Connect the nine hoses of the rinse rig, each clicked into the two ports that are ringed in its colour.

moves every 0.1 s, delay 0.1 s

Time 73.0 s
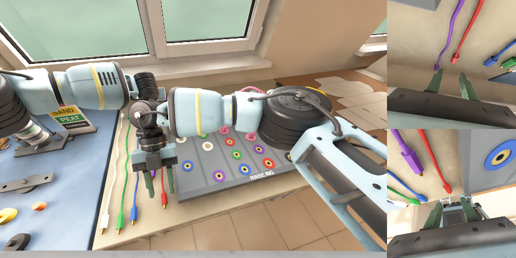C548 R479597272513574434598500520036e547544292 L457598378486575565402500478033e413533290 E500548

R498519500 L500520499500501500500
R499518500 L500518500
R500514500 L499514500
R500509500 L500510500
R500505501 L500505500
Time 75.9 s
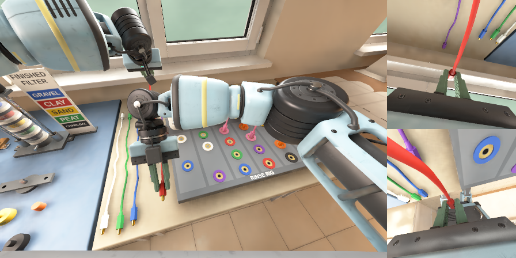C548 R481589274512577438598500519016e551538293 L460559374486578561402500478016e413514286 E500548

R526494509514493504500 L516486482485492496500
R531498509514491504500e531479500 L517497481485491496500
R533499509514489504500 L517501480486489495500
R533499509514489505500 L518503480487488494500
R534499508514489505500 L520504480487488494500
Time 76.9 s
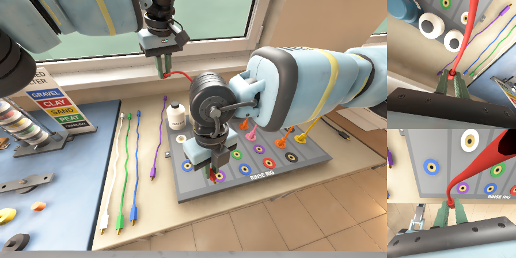C548 R515586283508599487586500552016e588523288 L481553353492599513417500445016e434512289 E500548

R536501507512489508500 L529507478489489490500
R536501506511489508500 L529509478489489490500e505505502
R536501506510489509500 L530509478490489490500e503506503
R535501507510489510500 L531509479490488490500e500509502
R533501507510489510500 L531510479491488489500
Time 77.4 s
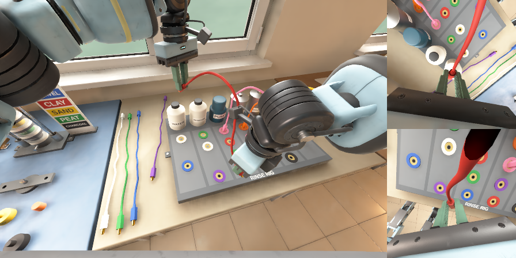C548 R535586287492599509573500568016e617525274 L496558341509599491430500428016e438515290 E500548

R531500507510489510500 L530511479491489488500
R530500506509490511500 L529512480492489488500
R528501506508490512500 L529512481492488487500
R526501507508489512500 L529512481493488487500
R523501507508488512500 L527513483493489487500
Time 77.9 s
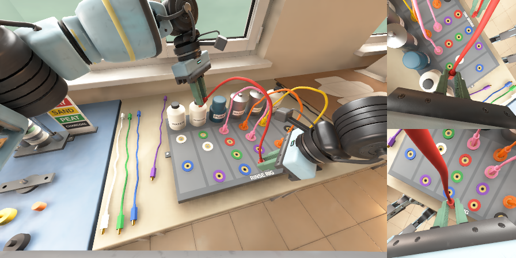C548 R552587291468592522558500581016e640536246 L513563330533592480448500415016e435523292 E500548

R521501507507489512500 L526514484494489487500
R519501508507489513500 L525515486495489486500
R516501508506489513500 L524515487495489486500
R513502508506488513500 L522517489496488486500
R510502508505488512500 L521519490497488487500
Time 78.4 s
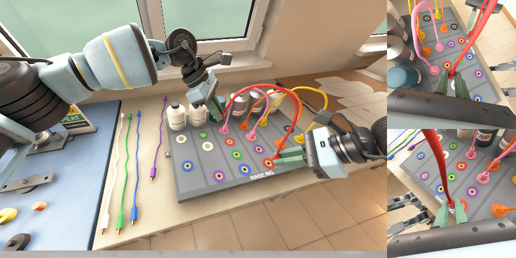C548 R563587295443579524540501592016e647541224 L527571321559578480468500405016e427534294 E500548

R506502507504490510500 L518523494498489489500
R503502506503491507500 L516526498498491492500e498516500
R501502504501494504500 L511526503499495496500
R500502501 L507522506500498499500
L504517506
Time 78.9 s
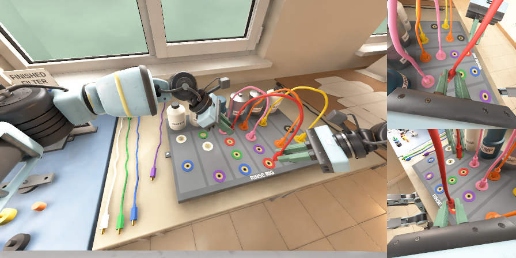C548 R566588298427566517524500597016e647542223 L536583319574566488485500401016e424544293 E500548

L502510504
L501505502
hold
hold
L500500500
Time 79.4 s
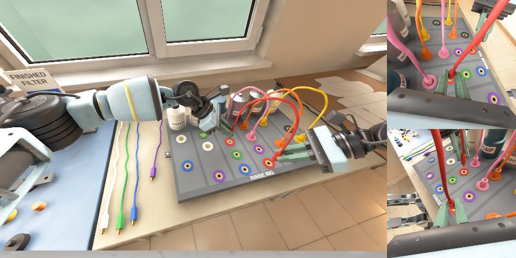C548 R566589298427566517524501597016e647542223 L537588321574566489485500401016e426547293 E500548

R500501500
R499503501501500499500 L502503500500500501500
R498506501 L503506499
R498509501502500500500 L504509499499500501500
R498510502502500500500 L503510500
R499509501 L502509500500500501500
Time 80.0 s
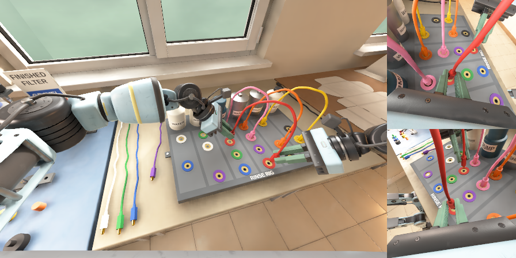C548 R565592299428566519524498597016e647543224 L539591320573567488485499401016e428548294 E500548

R500508500 L501508499
R501507500 L500507499
R500506501 L500506500
R500505501 L500505501
R500504500 L500504500
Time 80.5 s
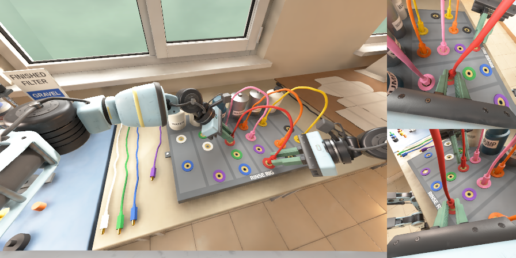C548 R565595299428566519523498597016e647544225 L539595320573568489485499401016e429550294 E500548

R500504500 L500504500
hold
hold
R500506500 L499506500
R501509500 L499510500
R501512500 L499512501
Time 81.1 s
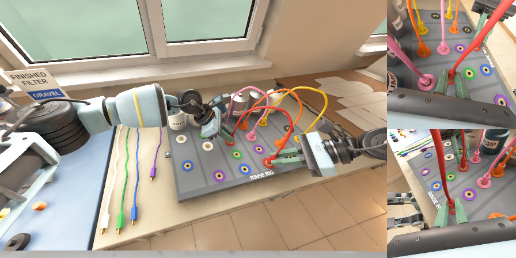C548 R565596299427566519524497597016e647544225 L539595320573567489485500401016e429551294 E500548

R501514500 L499514501
R501515500 L498517501
R502518500 L498519501
R502520500 L498521501
R502521500 L498522501
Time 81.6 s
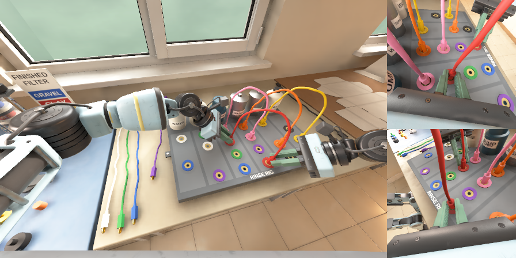C548 R566597300426564520524496597016e647544225 L539597321575565489486500401016e429553294 E500548

R502519500 L497523501
hold
hold
R501513500 L498516500
R500508500 L499509500
R500504500 L500504500
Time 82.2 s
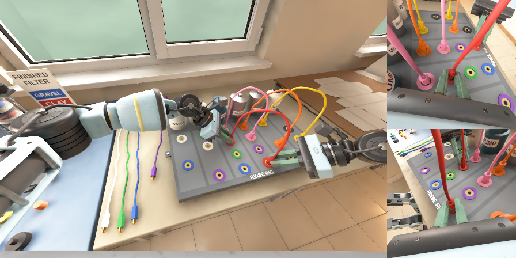C548 R566598300426564520524496597016e647544225 L539597321576565489486501401016e428554294 E500548

R499500500 L500500500
L500499500
hold
R500499500
hold
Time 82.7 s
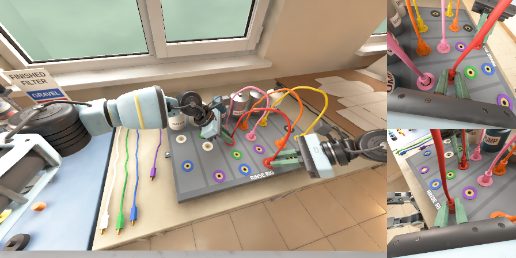C548 R565597299428566519524498597016e647544225 L539597320573567489485499401016e429552293 E500548

R500499500500500500514 L500499500500500500514
hold
hold
hold
R500500500 L499500500
R502495499 L497496501
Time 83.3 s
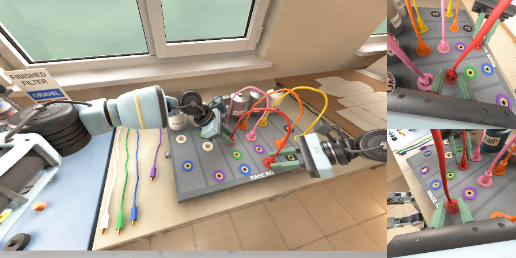C548 R565597299428566519524498597030e647544225 L539596320573567489485499401030e429551293 E500548

R505487499 L494492501
R509478498 L491486501
R512469497 L488481501
R515460496 L485476502
R517454496 L483473502
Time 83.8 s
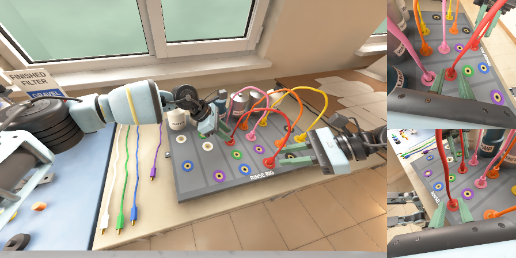C548 R569588298428566519524498597030e648542221 L535591321573567489485499401030e425548293 E500548

R516452495 L483470503e486481498
R515451496 L485469502
R513450497 L487469502
R511450497 L489469502
R507449498 L493469501
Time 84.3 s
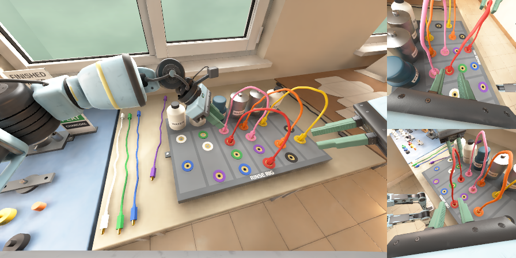C548 R577561296428567519524498597030e648540216 L527575322573568489485499401030e418539292 E500548

R503450500 L495469500
R500455502499499499500e496490519 L492472501500499501500
R497464503499498498526 L485478501500498502526
R495479507498494494500e493485527 L477488500501494506500
R494494509497490489500e491484533 L471497499501490511500
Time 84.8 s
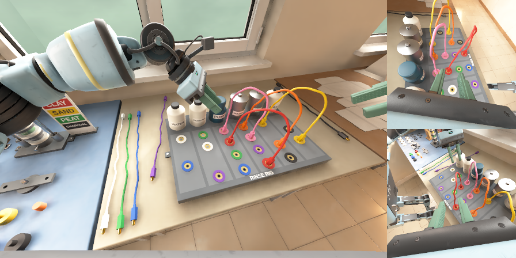C548 R579537296429568518522498597037e647536224 L521560323572569490487499401033e415532291 E500548

R494499511498488486500 L470499499501488513500
R495501512498488486500 L472500497500488514500
R495500514499488486500 L473499494499489514500
R494500516500488486500 L472500492499489514500e491474488
R493500519501488486500 L471500490498488514500
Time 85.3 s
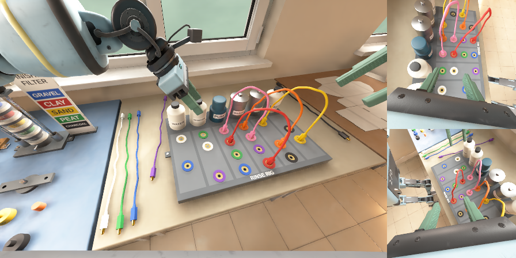C548 R576534302445583501501499600056e640527243 L506558321555584503507499400056e407519285 E500548

R492500521501488486500 L470500487498488513500
R490501524501488486500 L471500485497488513500
R488501527502488486500 L471500483496488514500
R487501530503488486500e469483529 L473500480495489514500
R485502532504488487500 L475501477495489513500e495494494
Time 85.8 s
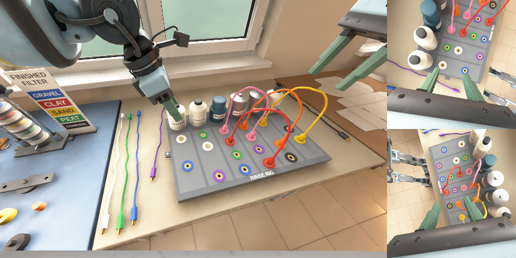C548 R571535314469595493478500597056e627518261 L490559314530595509530500404056e402508278 E500548

R482504534505488487500 L477502475495488512500e497500498
R479506536506488487500 L479504475494488512500e497503500
R477508538506488487500 L482506474493489513500e502499501
R476509538506488488500 L486506473493489512500
R476510534506489489500 L490506475494490510500
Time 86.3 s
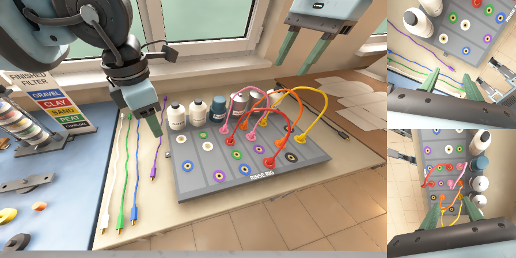C548 R561538333494600497456501590056e607511276 L478560301506600503550500413056e401507277 E500548

R477511529506490491500 L493506478494491509500
R480509524506492493500 L495505482494493507500
R485508519505494494500 L497504487495494505500
R490505512503496496500 L499503491497496504500
R493503508502498498500 L500502494498498503500
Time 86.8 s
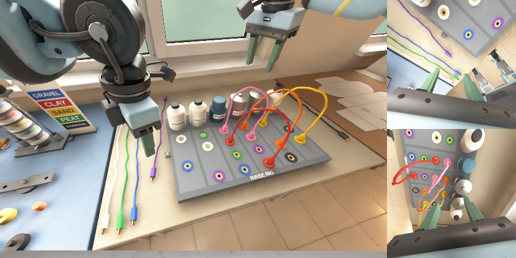C548 R549543347510599506441501581056e589510284 L474563290491599492563500422056e403504277 E500548

R497502504502499499500 L500501497499499501500
hold
hold
hold
B500499503
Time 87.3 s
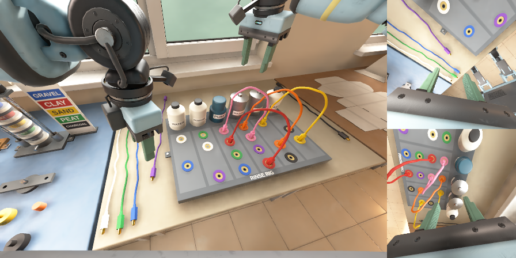C548 R547544350512599509439500580056e586510285 L474564288488599490564500424056e404504278 E500548

B501497512
B503493524
B505490537
B507487548
B508485558
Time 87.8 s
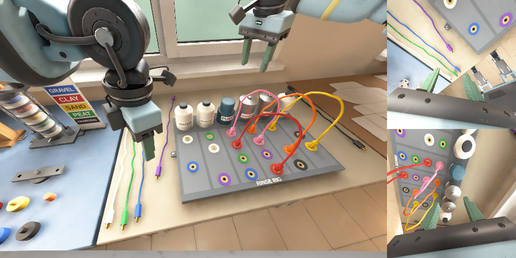C548 R547544350512599509439500580056e587510283 L474564289488599490564500424056e405504279 E500548

B509483566
B509482572
B510481575
B510481576
B510481575
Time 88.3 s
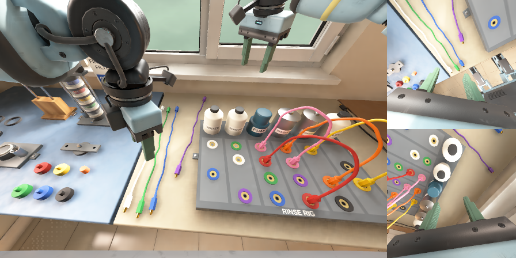C548 R547544350512599509439500580056e588510282 L474564289489599490564500424056e406504280 E500548

B510481571
B509483565
B508485558
B506488549
B504491537
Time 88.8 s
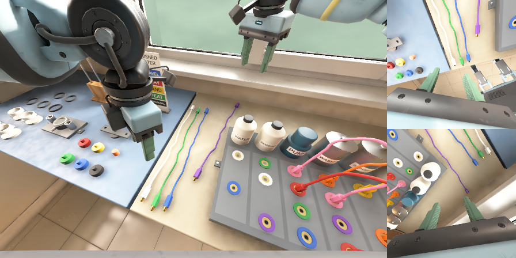C548 R547544349512599509439500580056e587510283 L474564288489599490564500423056e405504279 E500548

B503494525
B502497512
hold
hold
hold
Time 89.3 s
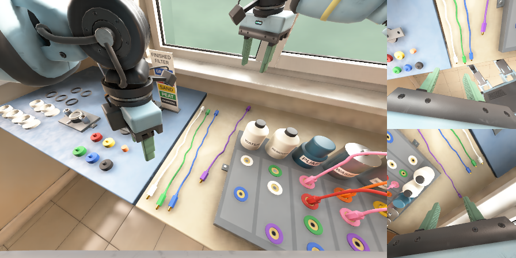C548 R547544349512599509439500580056e586510285 L474564288489599490564500424056e404504277 E500548

hold
hold
R496502504501499499500 L500501497499499501500
R491504509502497497500 L500503493498497503500
R485508515504495495500 L499505489496495505500
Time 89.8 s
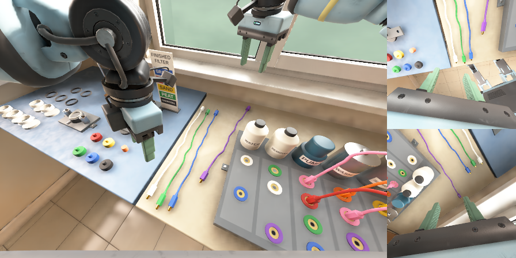C548 R546544351513599510438500579056e585510285 L474564288488599489565500424056e404504278 E500548

R480512519506493494500 L500507486494493506500
R474517523507491492500 L501510483492492507500
R470520526508490491500 L502512482491491508500
R468523525510489491500 L503514482490490508500
R470525523511489491500 L504516484490490508500
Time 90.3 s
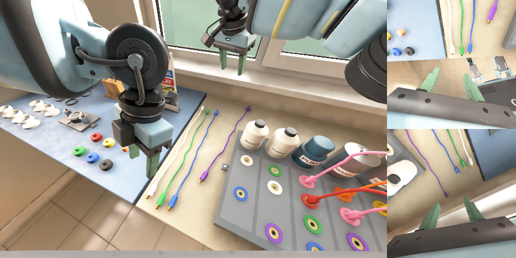C548 R533552362524594525427500569056e571513289 L474569279478594474576500435056e410505281 E500548

R473526519511489491500 L505516486490490508500
R476528516511489492500 L505517489489491508500
R481530513511489493500 L504519491489491507500e514514510
R485533510511489493500 L504521494489490506500e511515509
R491538506511490494500 L503523496490490506500
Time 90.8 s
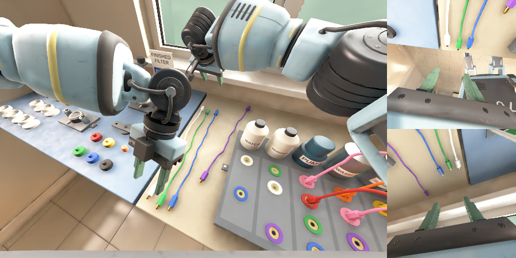C548 R520568371530582548415500552056e561521291 L477579272471582451586500449056e418511286 E500548

R495543503509491496500 L502525498491492505500
R499541502506494497500 L501525500494494503500
R500537501504496498500 L500522501496496501500
R500530500 L500518500
R501523500 L500514500
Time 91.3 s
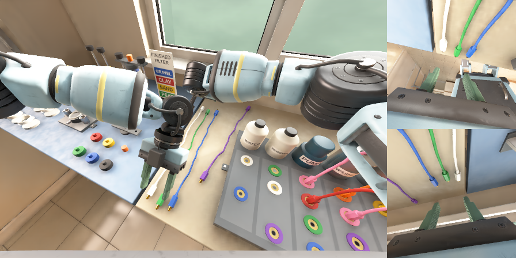C548 R518589372528573562409500541056e564530293 L477591272473573437592500460056e421522290 E500548

R500516500 L500510500
R500510500 L500507500
R500505500
hold
hold
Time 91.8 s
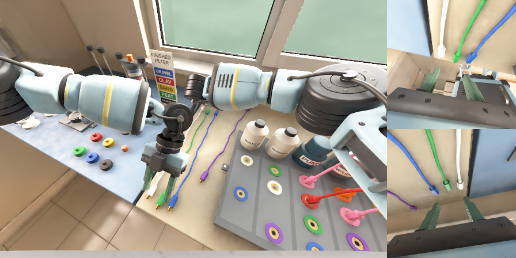C548 R518595372528573562409500541056e564534294 L477595272473573438592500460056e422525291 E500548

hold
R500505500500501500479 L501505500500500500477
R500511499 L502511500500499501500
R499517499500501500500 L503516500
R499520499500501500500 L503519501500499500500
R500521499500501500500 L502519501
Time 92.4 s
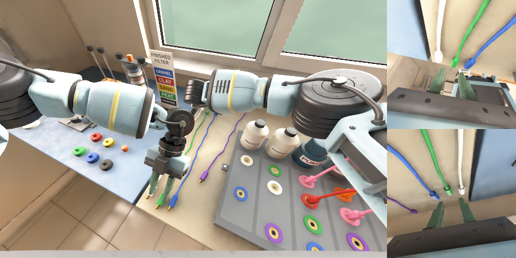C548 R518601372529573562409500542035e563537294 L479600272473573437592500461033e423528292 E500548

R500518499 L501517500
R500514500 L500513500
R500512500 L500510500
R500513500 L500506501
R500514500 L500504501
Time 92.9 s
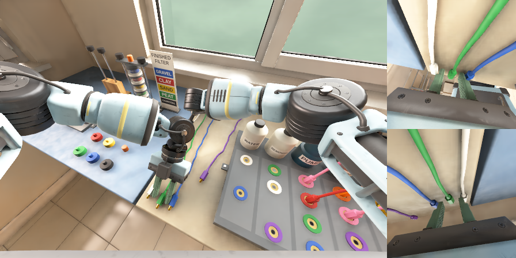C548 R518606372529572563410499543035e561541295 L479608272473573437592500461033e425533294 E500548

R500514500497500499465 L500503501500500500467
hold
R502509501
hold
hold
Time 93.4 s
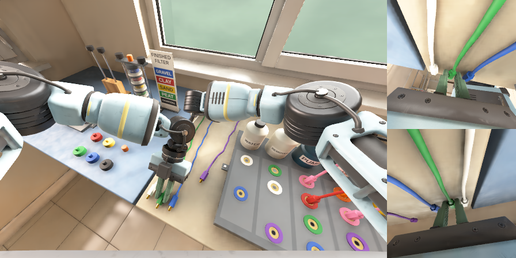C548 R518608372530573562410500543016e561542294 L479608272473573437592500461016e425533293 E500548

hold
R501496501 L499501501
R501488500 L499497501e499493499
R500474499 L500491501
R499464497500500501500 L501485501501500500500
R498455495498501501500 L501482504502500499500
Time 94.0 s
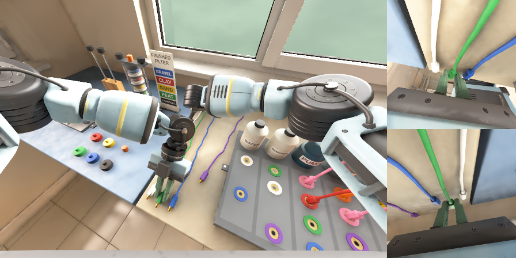C548 R518601371530573561410500543016e562539294 L479605272473573437592500461016e425531293 E500548

R499449492496502502500 L501479508504500498500
R501449489492504504500 L498479511508500497500
R506452486490508506500 L494480514511500496500
R510459484489512507500 L491483515511501495500
R512467483490514506500 L488486516511501495500
